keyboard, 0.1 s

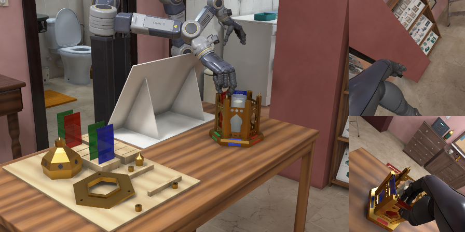R 173 405 1405, 9 99 -6, 76 -11 -64, 13, tips 15 33 124, 24 61 125, 6 61 125, -10 41 64, -22 39 58. L 319 382 2285, 0 100 0, -93 0 -37, 96, tips 15 12 123, 21 -106 124, 4 -106 125, -13 -107 122, -28 -104 102. Base. Camera 553, 0 33 94, 100 -1 0

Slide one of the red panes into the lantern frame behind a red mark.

R> r16 ring 0 -1 1
